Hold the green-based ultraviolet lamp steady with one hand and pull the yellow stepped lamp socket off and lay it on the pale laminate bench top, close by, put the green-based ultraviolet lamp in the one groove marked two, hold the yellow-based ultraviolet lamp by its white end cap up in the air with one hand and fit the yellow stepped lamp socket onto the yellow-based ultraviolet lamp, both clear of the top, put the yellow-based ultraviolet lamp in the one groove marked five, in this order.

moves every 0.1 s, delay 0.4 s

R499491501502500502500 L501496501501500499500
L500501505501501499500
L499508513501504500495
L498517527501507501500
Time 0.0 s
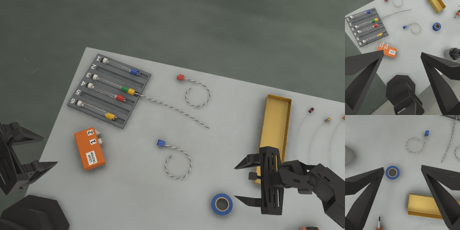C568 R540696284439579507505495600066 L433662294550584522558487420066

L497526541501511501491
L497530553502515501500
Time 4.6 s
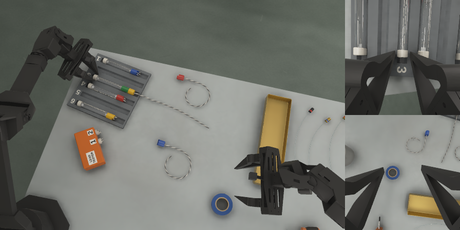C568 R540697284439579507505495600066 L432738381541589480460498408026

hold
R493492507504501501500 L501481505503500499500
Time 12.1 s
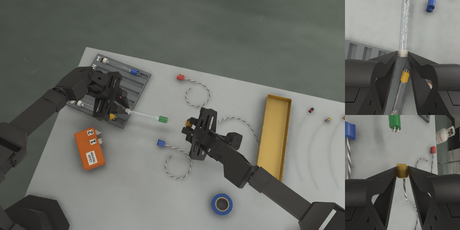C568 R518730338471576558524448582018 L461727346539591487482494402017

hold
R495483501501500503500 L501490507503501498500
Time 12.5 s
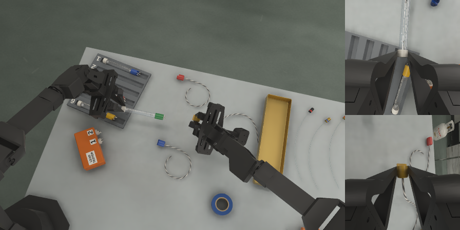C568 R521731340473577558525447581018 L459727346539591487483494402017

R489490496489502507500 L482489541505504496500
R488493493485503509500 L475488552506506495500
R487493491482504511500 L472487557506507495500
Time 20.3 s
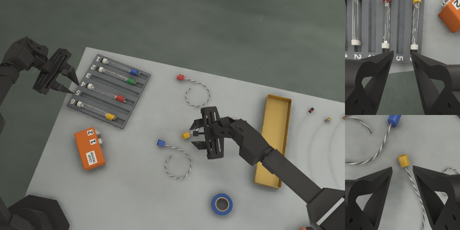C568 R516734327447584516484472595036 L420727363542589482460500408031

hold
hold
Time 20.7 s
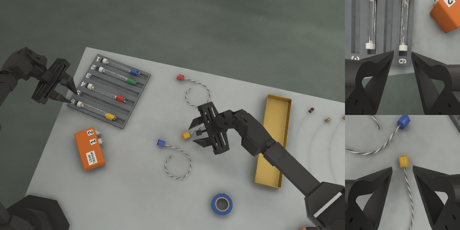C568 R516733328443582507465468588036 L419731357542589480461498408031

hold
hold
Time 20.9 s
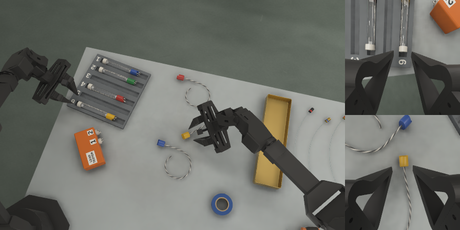C568 R516733328442581505462468587036 L419731357542589480461498408031

hold
R495487505503500501500 L501497501502501498500
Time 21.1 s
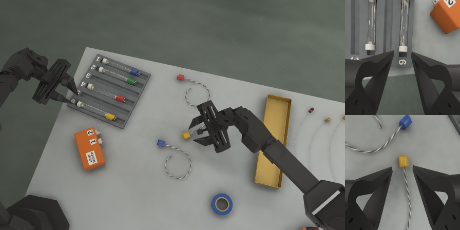C568 R516733328442581504461468586036 L419731357542589480461498408031

R491488504503500500500 L500501501501500496500
R486491503 L500506500500499494500
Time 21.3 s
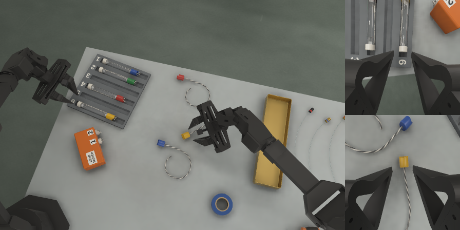C568 R516732328442581504461467586036 L419731357542589480461498408031

R481493501502499500491 L500510500500498493495
R480496500 L502511499500499494500
R482497500 L506510499
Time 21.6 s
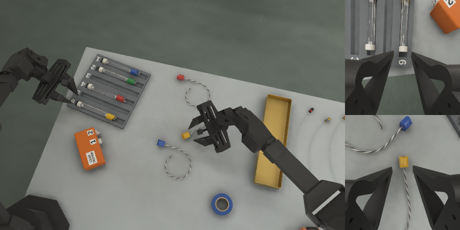C568 R516732328442581504461467586036 L420731357542589480461498408031

R486496502503499501500 L508508498
R489493503 L507505499
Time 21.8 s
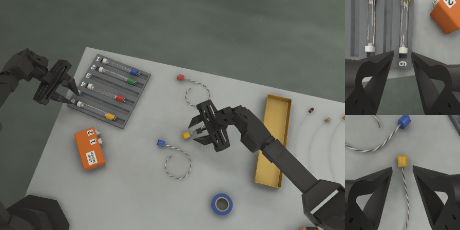C568 R516733329443582505461468586036 L420732357544587480460499408031

R491490503 L507502500501501499500
hold
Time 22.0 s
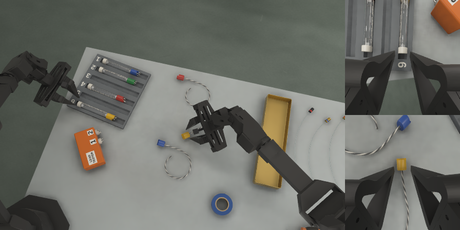C568 R513734329443582504460468586027 L420734357547586480461499408026

hold
hold
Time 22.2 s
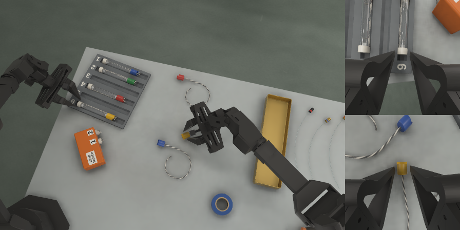C568 R512736329444583504459469586027 L421736356548585479461500408026

L504496503
L505495505502500500500
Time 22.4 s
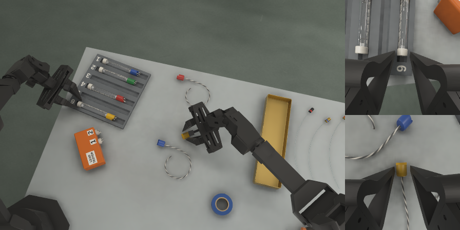C568 R511737329444583504459468586027 L421737356548585479462500408026

hold
hold
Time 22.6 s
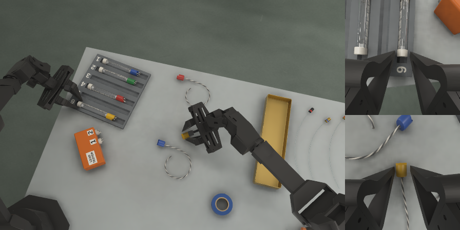C568 R511738329444583504459468585027 L421738356548585479461499408026

R494485501502500502473 L505494505502500500474
hold
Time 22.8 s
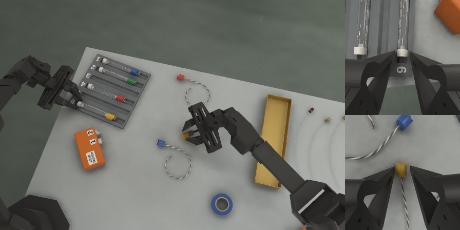C568 R511738329444583504459468585027 L422738356548585479461499408026

hold
hold
hold
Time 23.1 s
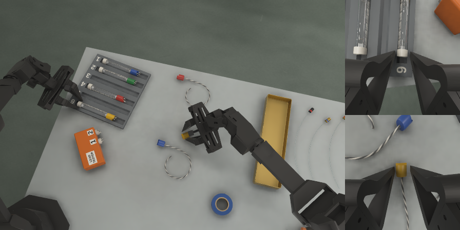C568 R511738329444583504459468585027 L422738356548585479462499408026

hold
hold
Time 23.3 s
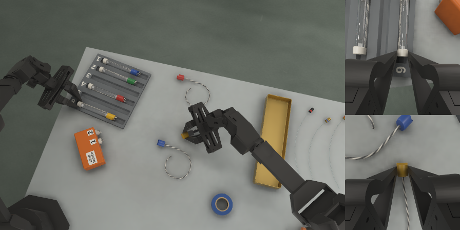C568 R511738329444583504459469586019 L422738356548585479462499408018

R494472503504500503500 L504489506503501500500
R494460504505500504500 L504483506504501500500
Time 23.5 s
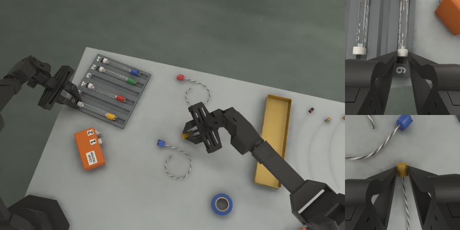C568 R511738329444583504459469586018 L422738356548585479462499408017

R494451503504501504500 L503476506
R494443502504502504500 L502468506
R496443499501506504500 L503459506
R498449495498510503500 L506455505506500499500
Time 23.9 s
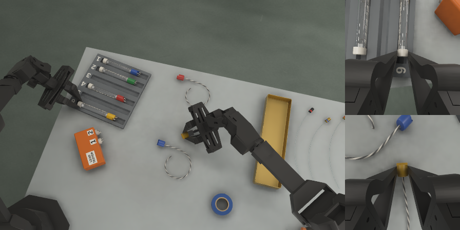C568 R511738329444583504459469586018 L422738356548585479462499408017

R500457491494514503500 L514459500509501498500
R503465488492517503500 L525466496511502496500
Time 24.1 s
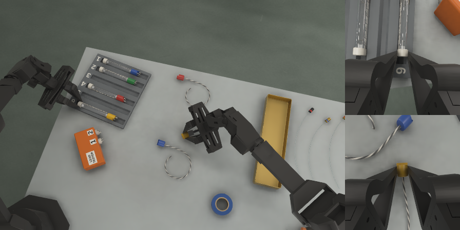C568 R511737329445583503459470586018 L422738356548585478461498408017

R503468487491519503500 L538474490514503494500
R503467487491520503500 L547480486516504493500
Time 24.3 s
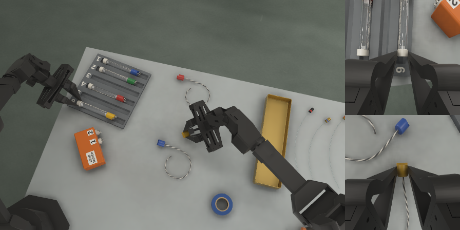C568 R511733329445583504461471587018 L422734356548585478461498408017

R502467486490520503500 L552483484518503492500
R502468486490519503500 L554484483519503491500
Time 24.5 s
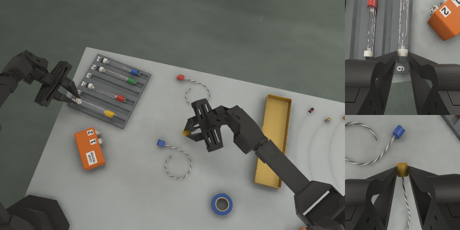C568 R512730328445584504468475591018 L422730356548585480461500408017

R502469486490519503500 L555486483519502491500
R502469487491519503500 L555488483519502491500
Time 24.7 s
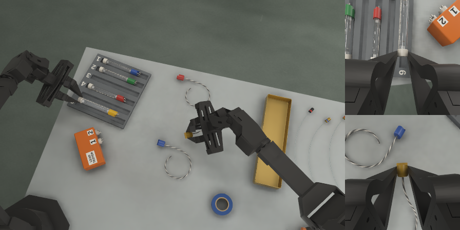C568 R513729326446584504478481596018 L427727354550585483461505408017

R502469487490519503500 L555489484519502491500
R503469486490519503500 L555490484519502491500
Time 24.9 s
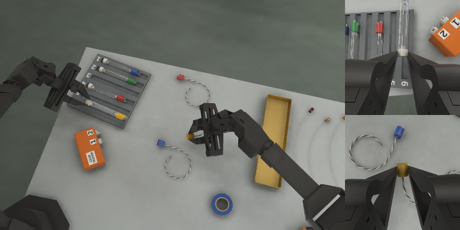C568 R515728324446584504489489599018 L434726352553584489459514410017

R502470486490519503500 L554489485519502490500
R501470486490519504500 L553488485519502490500
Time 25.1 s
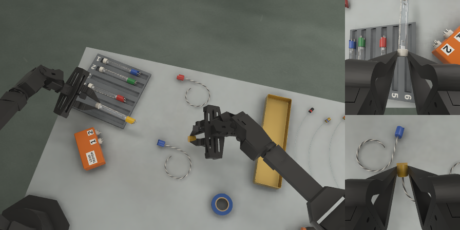C568 R516727322447585503500496600018 L442725348557582495458524412017

R501470486491519504500 L550486487518502491500
R500471486491518503500 L545486489515501492500
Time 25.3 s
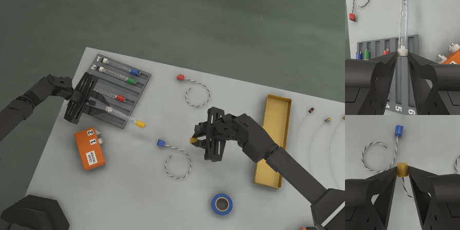C568 R517726320448585503511503599018 L450725346560580502458533415017

R496476490492515502500 L537488491511500494500
R491482495494511502500 L528490492508500495500
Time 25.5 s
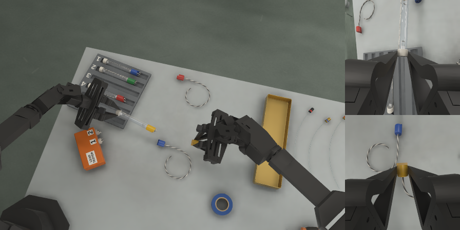C568 R518725318448586502522511597018 L458726343564577508459542419017

R487484500 L520491494505499496500
R482484505500503502500 L514491495
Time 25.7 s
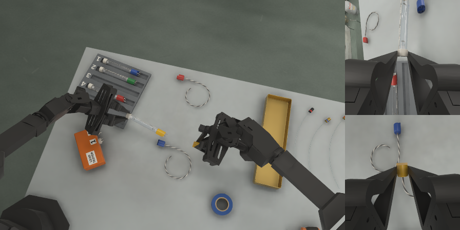C568 R519724316448585502533518593018 L466725340567573513459551425017

R482486507 L510491497
R484487506502500502500 L508491498
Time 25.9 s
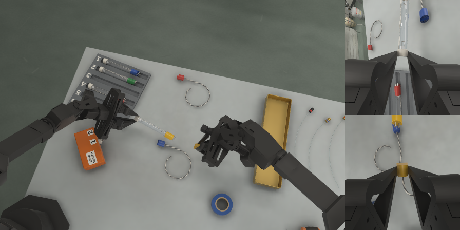C568 R519723314448586501542524588018 L472725338569570517460557428017

L506491500501500499500
hold
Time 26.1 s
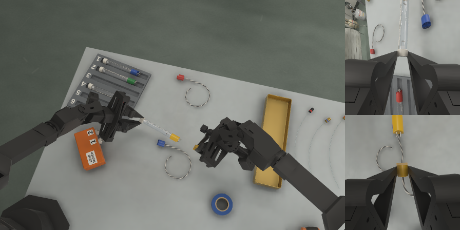C568 R519723313449586501546527585018 L476725337570568519461560430017

L504491501
hold
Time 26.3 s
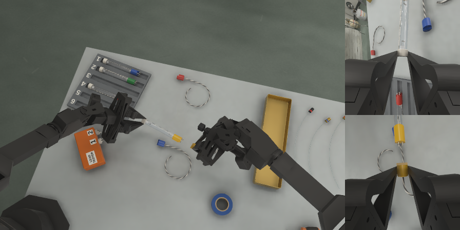C568 R517723314449586501547527584018 L477725337571568520462560429017

hold
hold
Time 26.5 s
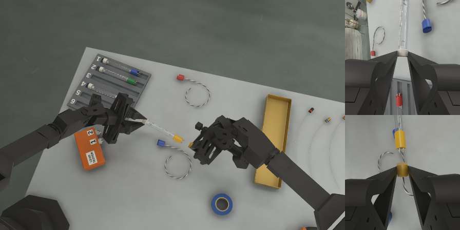C568 R515723315449586501547527584018 L478725336571568520462560429017

hold
hold
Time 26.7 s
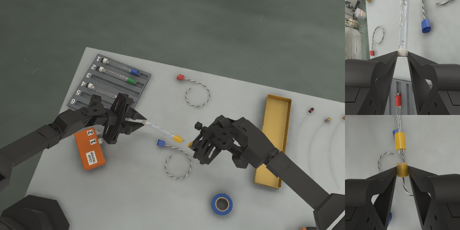C568 R515723315449586501546527584018 L477725336570568519462559429017

R494486503
R493487505503499504500
R492487507
R492488509503500505500
R492488510503500506500
R492488510
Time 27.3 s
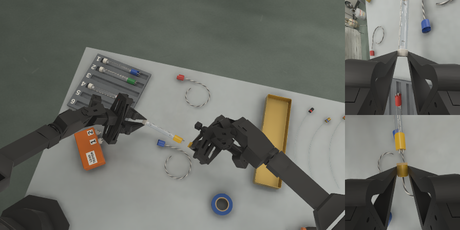C568 R515723315449586501546527584018 L477725336570568519462559429017

R491488508502499505500
R491487507
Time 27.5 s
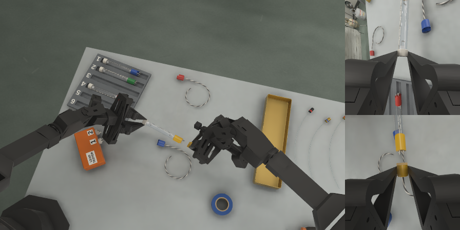C568 R514723315448586500546527585018 L477725336570568519462559429017

R491487505
R492486505
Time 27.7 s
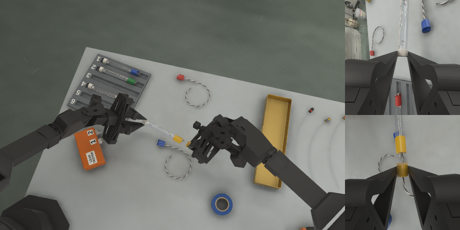C568 R513723316447585500545528585018 L477725336570568519462559429017

R492486504
hold
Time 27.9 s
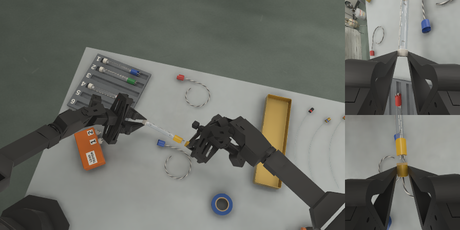C568 R512724316446584500545529585018 L477725336570568519462559429017

hold
hold
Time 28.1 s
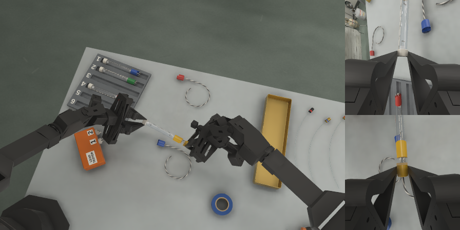C568 R512724317445584500544529585018 L477725336570568519462559429017

hold
hold
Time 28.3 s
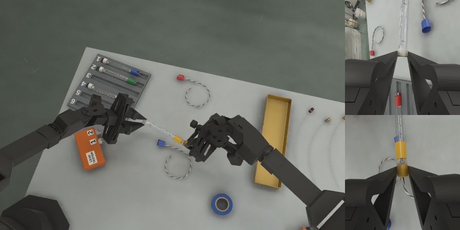C568 R511724317445584499544529585018 L477725336570569519462559429017

hold
R491485502 L507490499502501498500
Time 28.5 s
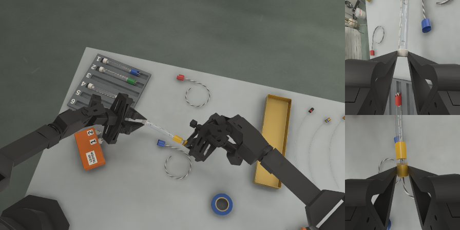C568 R511724317445584499544529585018 L477725336570569520462559429017

R487484502 L509490497502502498500
R483483502503500504500 L511490494502503498500
R479481501503499504500 L515490489501505497500
R476477498504498505500 L521489482500507497500
R474472495505498507500 L528489474500510497500
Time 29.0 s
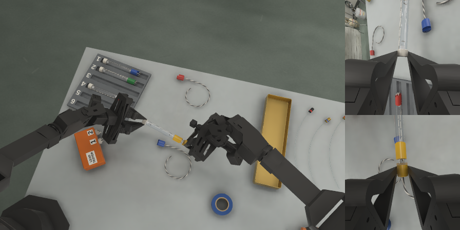C568 R511724317445584500544529585018 L477725336570569520462559429017

R472469492 L533488467499512496500
R470468490506498509500 L537488462499514496500
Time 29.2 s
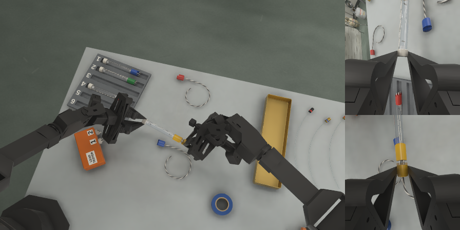C568 R510724318446584500545529585018 L477725337570569520462559429017

R470468490 L538488461
R471469490
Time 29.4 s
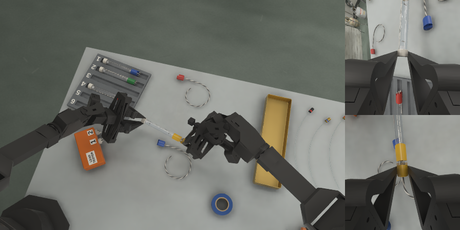C568 R510725319446584499545529584018 L476725337570569521463560429017

hold
hold
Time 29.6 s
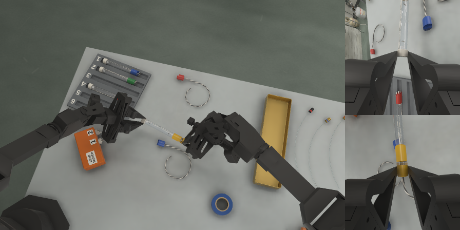C568 R509724319446584499545529585018 L476725337570569520463559429017

R478470495505498507500 L531489472500510497500
R483471499505499507500 L525489480500508497500
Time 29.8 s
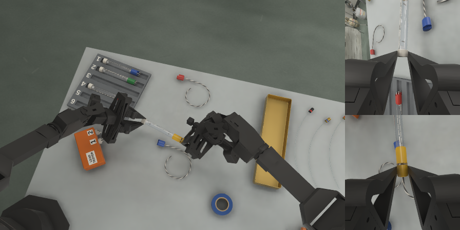C568 R509724319445584500544529585018 L477725337570568520462559429017

R488474501505500505500 L518489487501505498500
R492478503504500504500 L512489495502503498500
R497481505503500503500 L506489502502501499500
